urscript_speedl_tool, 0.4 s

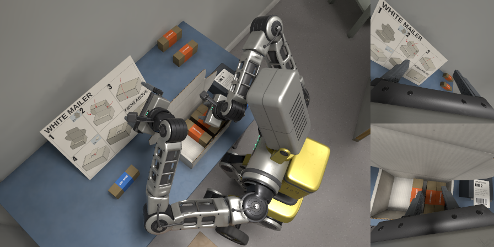R 107 1053 521, -36 84 40, 36 -27 89, 46. L -124 846 446, -56 51 66, 44 -49 75, 110. Base. Camera 1217, 3 91 41, 100 -3 0

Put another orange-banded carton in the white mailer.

speedl(in_tool([0.008, 0.249, -0.091, 0.43, -0.05, -0.46]), a=5) # right
rq_move(149) # right
speedl(in_tool([0.000, 0.000, 0.000, 0.00, 0.00, 0.00]), a=5) # left
rq_move(0) # left
set_base([0.000, 0.000, 0.000])
